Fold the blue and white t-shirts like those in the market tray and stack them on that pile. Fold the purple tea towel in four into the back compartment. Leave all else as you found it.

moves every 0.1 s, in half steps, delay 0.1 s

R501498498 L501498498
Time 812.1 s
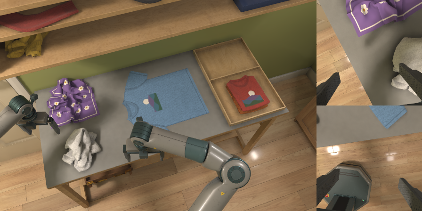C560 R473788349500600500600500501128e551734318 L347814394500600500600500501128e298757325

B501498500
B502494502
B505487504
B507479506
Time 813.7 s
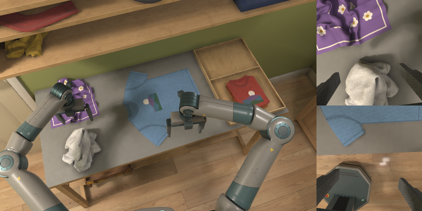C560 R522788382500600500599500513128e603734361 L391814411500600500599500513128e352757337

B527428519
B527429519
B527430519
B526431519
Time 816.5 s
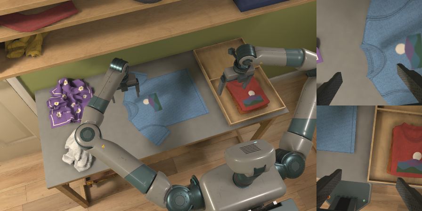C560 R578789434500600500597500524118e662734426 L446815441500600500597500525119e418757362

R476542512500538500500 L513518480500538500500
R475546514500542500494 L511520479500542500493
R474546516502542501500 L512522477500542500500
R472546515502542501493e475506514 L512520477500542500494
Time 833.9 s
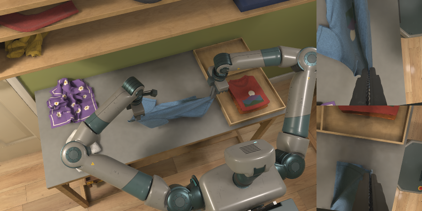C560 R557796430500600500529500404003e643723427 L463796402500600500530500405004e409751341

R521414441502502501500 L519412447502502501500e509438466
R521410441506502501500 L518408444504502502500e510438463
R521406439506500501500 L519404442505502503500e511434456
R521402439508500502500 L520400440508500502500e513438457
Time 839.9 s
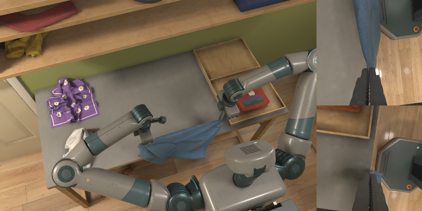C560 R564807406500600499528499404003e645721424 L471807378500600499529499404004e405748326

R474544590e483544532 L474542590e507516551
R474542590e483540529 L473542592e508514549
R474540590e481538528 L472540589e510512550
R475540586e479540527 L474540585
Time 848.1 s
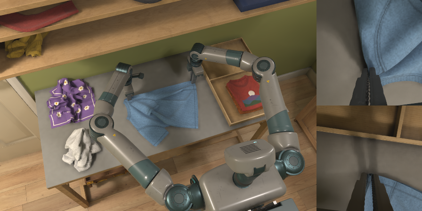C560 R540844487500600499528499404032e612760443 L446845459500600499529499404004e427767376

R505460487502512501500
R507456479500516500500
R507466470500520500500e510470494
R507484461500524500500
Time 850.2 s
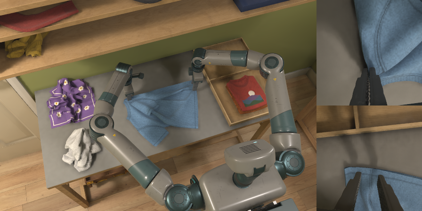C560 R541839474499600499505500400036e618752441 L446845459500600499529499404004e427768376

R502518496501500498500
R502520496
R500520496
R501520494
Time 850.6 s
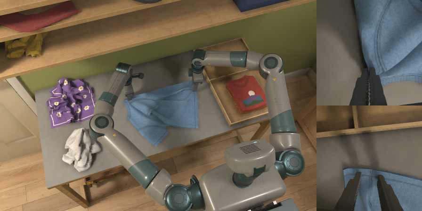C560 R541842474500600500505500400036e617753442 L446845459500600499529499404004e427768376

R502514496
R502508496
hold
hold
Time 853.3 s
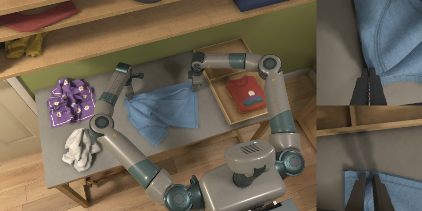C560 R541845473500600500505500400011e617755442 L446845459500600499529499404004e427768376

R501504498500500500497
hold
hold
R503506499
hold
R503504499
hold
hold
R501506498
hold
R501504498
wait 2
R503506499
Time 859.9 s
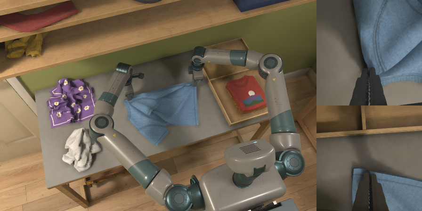C560 R541838477500600500509500400003e617753442 L446844459500600499529499404004e427768376

R495486549500488500500
R492496554500488500500
R489500560500486500500
R488500562502486501500
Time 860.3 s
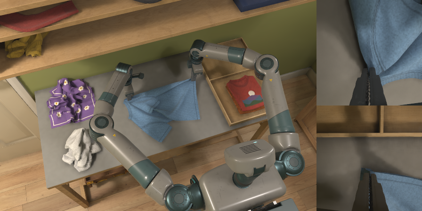C560 R539835487500600499516499401003e611755442 L446845459500600499529499404004e427768376

R487500561502486501500
R486506558503488499500
R485514555503490499500
R484526553503490499500
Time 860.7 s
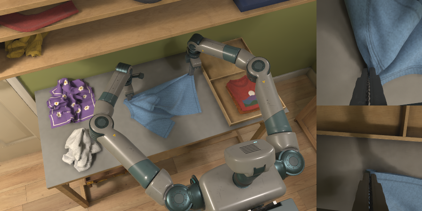C560 R537836495500600499523499403003e605759442 L446844459500600499529499404004e427768376

R488534550502490501500
R490534540502492501500
R493528530
R498518517503496499500
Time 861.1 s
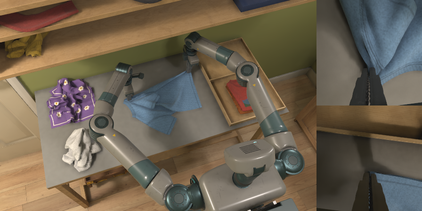C560 R535841503500600499527499404003e594766441 L446845459500600499529499404004e427768376

hold
hold
hold
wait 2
R506488488 L504494488
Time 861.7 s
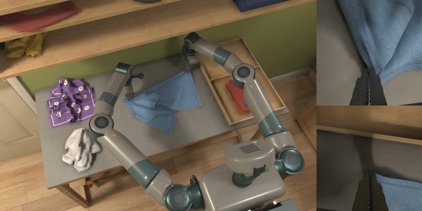C560 R534843505500600500529500404003e591769440 L446845459500600499529499404004e427768376

R510474476504500502500 L508484477
R516452456505500503500 L514468460504500502500e477478470
R521436439507500504500 L520454445e472466458
R526424423507500504500e589418501 L522444435504500502500
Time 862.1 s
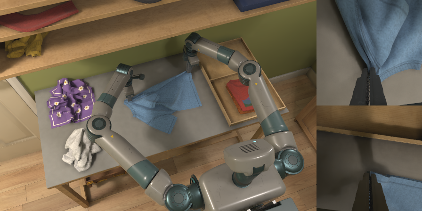C560 R536837500500600503529503404003e601761442 L448841454499600501529501404004e424764372

R526420419507500504500e584420494 L522442432504502502500
R527420417507500504500 L522442432504502500500
R526422419505500503500 L522442432504500500500
R528424420506500501500 L522442432504500500500
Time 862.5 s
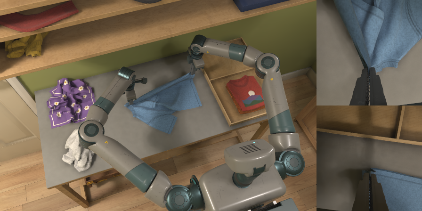C560 R540825487498600508528508404003e616748440 L451832444499600504528504404004e418759363

R526422419506500501500 L523440431
R527424417508500502500 L523442431504500502500
R525424416507500504500 L522442432
R528426415507500504500 L522442432504500502500
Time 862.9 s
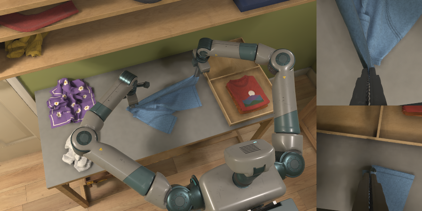C560 R543813475497599513528513405003e626738436 L454823433498600507529507404004e414755354

R528426415505500503500 L522440432504500502500e486472457
R528426415506500501500 L522442432504500502500e487470455
R528426415506500501500e541442465 L522442432504500502500
R526426415508500502500e537442463 L522442432504500502500
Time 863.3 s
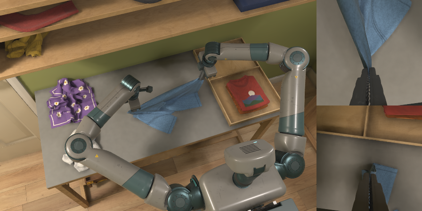C560 R547802462495598517528517406003e634728431 L457814422497600510529510405004e411750346

R528426415508500502500e538446461 L522442432504500502500
R528426415508500502500e535450462 L522440432504500502500
R527428417506500501500e534452461 L523438433504500502500
R527426417505500503500e530452459 L522436435504500502500
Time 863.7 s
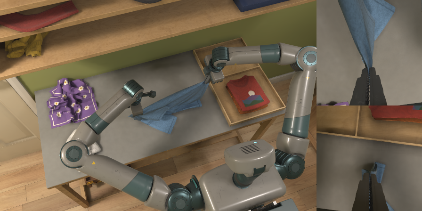C560 R551792450494598521527522406003e639721426 L460806413496599512529513405004e409747340

R526424419e528452458 L522434435
R526418419502500501500 L521428434502500501500
R527412422 L522420435
R526406423 L522412437502500501500
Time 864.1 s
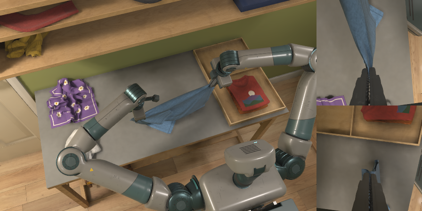C560 R555778435493597523527524407003e645711417 L463793401496599514529515405004e408742331

R525402425 L521406439
R525400425e516454447 L521404439
R525400425e514454447 L521404439
R526402423e513454444 L522406437502500501500
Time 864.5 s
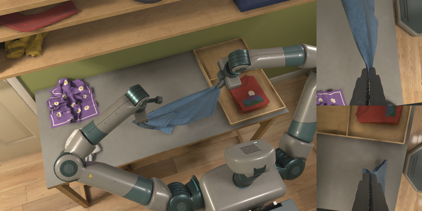C560 R559762423493597523527524407003e648704409 L466778391496599515528516405004e410736326

R526406423 L520410436
R527416422 L521418434e513460466
R525426421 L522428432
R527440417 L523440429
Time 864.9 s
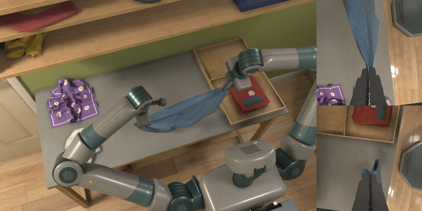C560 R562748411493597523527524407003e651697400 L469765381495599516528517406004e412729321

R528456415 L525454425
R531476410496500498500e517478459 L526476419496502500500
R532492408491500495500e516484465 L527494417492500498500
R527506417488500496500e513490475 L524506423490500497500
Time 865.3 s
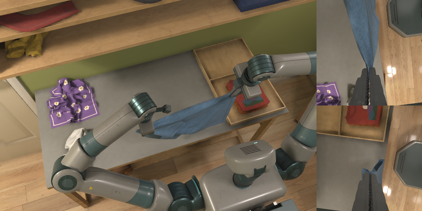C560 R566742397493597522527523407003e653693393 L473759369496599515528516405004e412727315

R522512435488500496500e509496487 L521512439490500497500
R514510460 L514510460492500498500
hold
hold
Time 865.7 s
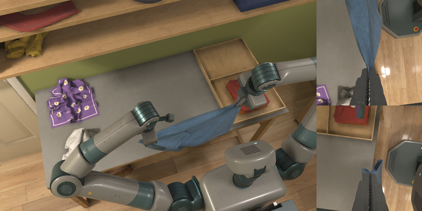C560 R569744389495598517528518406003e654693391 L475761361497599511528511405004e412727313

hold
hold
hold
hold
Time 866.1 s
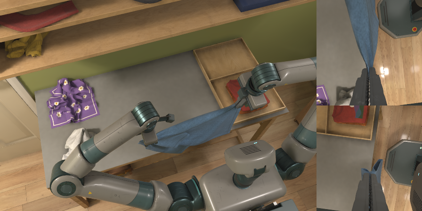C560 R569744389495598517528518405003e654693391 L476761361497599510529511405004e412727313

R504498497
hold
hold
hold
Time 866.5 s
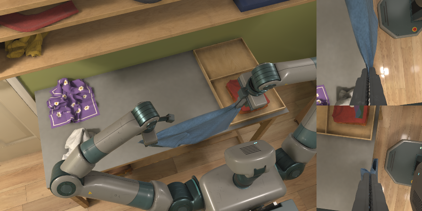C560 R569744388495598517528518406003e655693391 L476761361497599510529511405004e412727313

hold
hold
hold
hold
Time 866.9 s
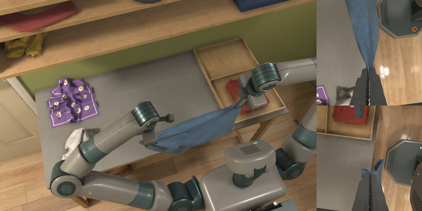C560 R569744388495598517528518406003e655693391 L476761361497599510529511405004e412727313

hold
hold
hold
hold
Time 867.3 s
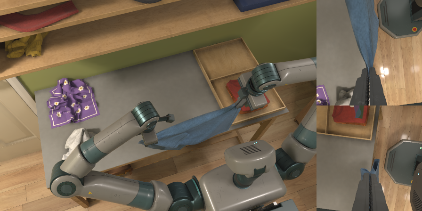C560 R569744388495598517528518406003e655693391 L476761361497599510529511405004e412727313

hold
hold
hold
hold
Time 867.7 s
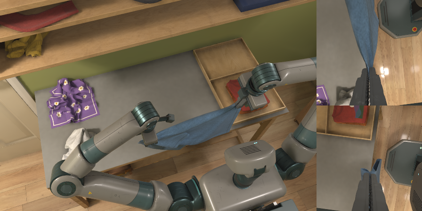C560 R569744388495598517528518406003e655693391 L476761361497599510529511405004e412727313

hold
hold
hold
hold
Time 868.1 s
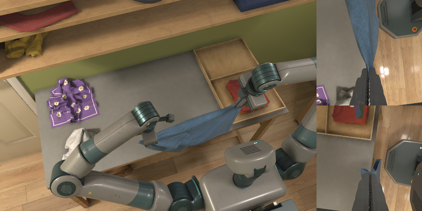C560 R569744388495598517528518406003e655693391 L476761361497599510529511405004e412727313

hold
hold
hold
hold
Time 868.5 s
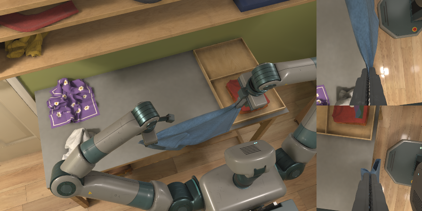C560 R569744388495598517528518406003e655693391 L476761361497599510529511405004e412727313

hold
R505512498498500499500 L504502497
R506530497496498498500 L505508496497500501500
R507556495492498498500 L505516496496500500500
R507576495488498496500 L505524496494500499500
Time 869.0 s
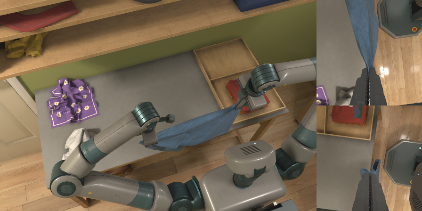C560 R569748388496599515528516405003e655694393 L476762360497600509529510405004e412727313

R509590496486500497500e502528539 L506530497492500498500
R509594496484500496500e499528540 L506534497493500496500
R508596497486500497500e498530542 L508536497493500496500
R508596497487500495500e495532545 L508538497495500497500
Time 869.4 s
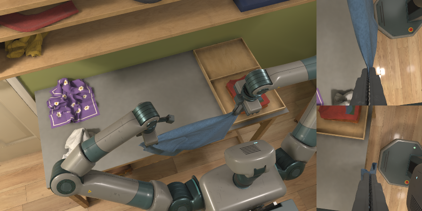C560 R570763388498600507528508404003e655698399 L476768360498600505529505404004e410730314

R507598499490498497500e492534546 L509542500494500499500
R508600502492500498500e491534543 L508546502
R507602504494500499500e491534543 L508548506496502500500
R508602506e490534542 L507552508
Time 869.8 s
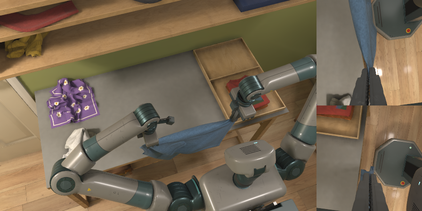C560 R571777388500600503529503404003e654702404 L477774360499600502529503404004e410731316

R505598507496500500500e485536542 L506554510496500498500
R503592511e485536542 L505556512
R502582514e484534539 L503556515498500499500
R500574518498500499500e483532536 L500556522
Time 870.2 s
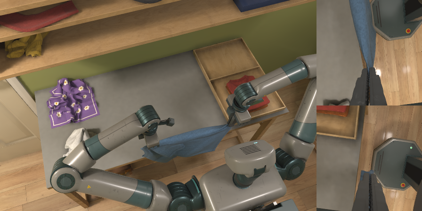C560 R571795390500600500529500404003e651709413 L478785363500600500529500404004e408735319

R498566526e483532536 L496556534500502500500
R494562533500502500500e484534535 L492558546500502500500
R491556543e486538536 L487558561
R488554550e487538534 L484560570500502500500
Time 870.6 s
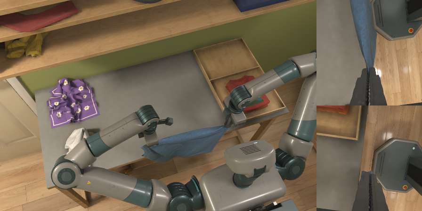C560 R570806395500600500528499404003e648714418 L477794369500600499528499404004e408739323

R486550558502502501500e489540535 L481558580e498526542
R484548561e489540535 L478558586502504501500e501526546
R485546564500502500500e490540533 L474558590e503526547
R483544563500502500500 L475558591e503530551
